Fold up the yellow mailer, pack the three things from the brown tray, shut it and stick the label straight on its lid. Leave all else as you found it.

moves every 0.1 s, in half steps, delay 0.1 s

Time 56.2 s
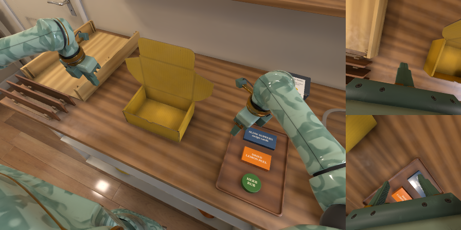C554 R560631331497599510569494573080e562578252 L423617372507598516592499460000e349578350

R606526494479434490500
R568518496487458493500
R526508498495482494500
hold
hold
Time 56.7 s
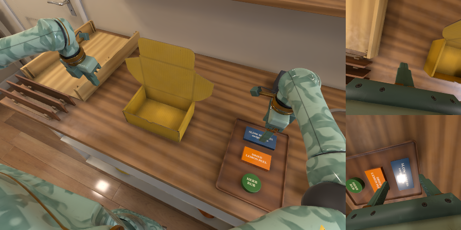C554 R575635330500600500542500591080e560580259 L423617372507598516592500460000e349578350

R500498502
hold
hold
L500500500
hold
hold
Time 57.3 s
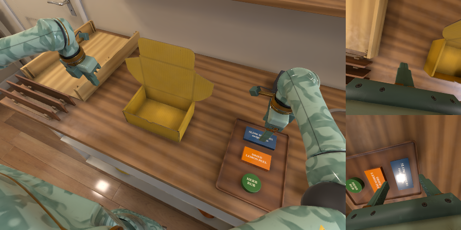C554 R575635330500600500542500591080e560580259 L423617372507598516592500460000e350578350

hold
R501532494
R503564490500502502500
R505572489
R502556496
R500530498
